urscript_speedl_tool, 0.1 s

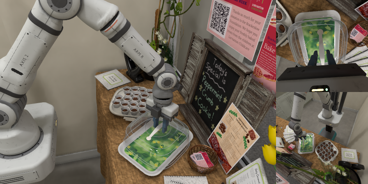R 86 597 611, -1 100 0, 75 0 -67, 30. Camera 702, 0 58 81, 100 0 0

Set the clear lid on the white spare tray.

speedl(in_tool([0.000, 0.000, -0.027, -0.03, 0.03, 0.00]), a=5)
rq_move(186)
